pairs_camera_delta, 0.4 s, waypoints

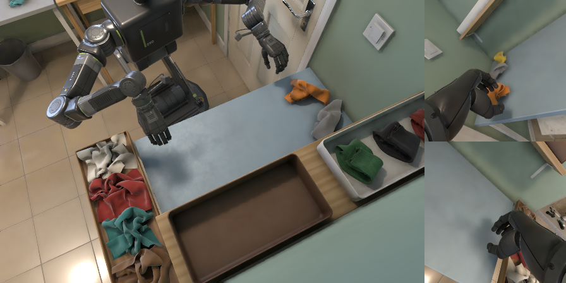R -180 -29 983, 5 42 91, 49 78 -39, 30, tips 15 24 124, 21 69 125, 4 69 125, -12 70 122, -28 72 110. L 262 -313 1129, 26 63 73, -57 -51 64, 40, tips 15 -19 124, 21 -75 125, 4 -74 125, -12 -75 122, -28 -77 109. Base. Camera 1043, -3 -40 -92

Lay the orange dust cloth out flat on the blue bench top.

R: position x=+0 y=+0 z=+0 rotation rx=+0.0 ry=-0.1 rz=+0.0 grip=-1 thumb thumb_x=+0 thumb_y=+0 thumb_z=+0 index index_x=+0 index_y=+0 index_z=+0 middle middle_x=+0 middle_y=+0 middle_z=+0 ring ring_x=+0 ring_y=+0 ring_z=+0 little little_x=+0 little_y=+0 little_z=+0 | L: position x=+78 y=-20 z=+61 rotation rx=-8.8 ry=+7.4 rz=-0.5 grip=+1 thumb thumb_x=+0 thumb_y=+0 thumb_z=+0 middle middle_x=+0 middle_y=+0 middle_z=+0 little little_x=+0 little_y=+0 little_z=+0 | base forward=+0 left=+0 turn_left=+0.0
